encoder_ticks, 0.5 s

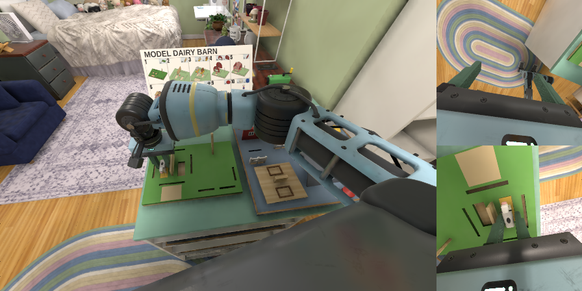R joints 113 -1 -92 71 -95 86 -98, 526 61 44, 0 0 -100, 18 98 0, 23. L joints 150 78 -105 119 103 -100 41, 403 397 205, 0 0 -100, 0 -100 0, 110. Torso joints 380. Base. Head -18 50. Camera 197 -24 478, 61 -20 -77, -31 -95 0
3336,2042,997,2851,970,3027,928,23,3750,2938,851,3398,3216,910,2511,110,380,0,0,2048,1843,2616

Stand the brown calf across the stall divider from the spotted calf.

3390,2129,1011,2972,1014,3059,1018,29,3750,2937,851,3398,3216,910,2513,110,380,0,0,2048,1843,2616
